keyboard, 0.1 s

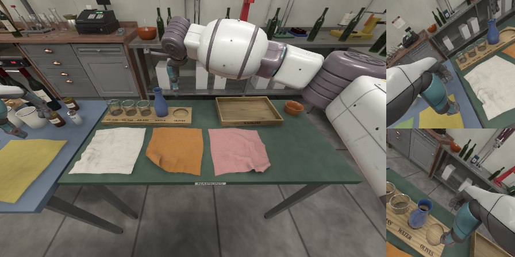R -83 333 605, 0 100 0, -12 0 99, 88, tips 21 4 153, 34 113 155, 9 113 155. L -530 313 331, 0 100 0, -1 0 -100, 72, tips 22 -12 153, 34 -104 155, 9 -104 155. Base. Head 0 46. Camera 1333, 0 72 70, 100 0 0

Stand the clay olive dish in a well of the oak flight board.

R> d24 f3 w1 e1 z20 thumb 0 -4 0 index 0 4 0 middle 0 3 0 L> x1
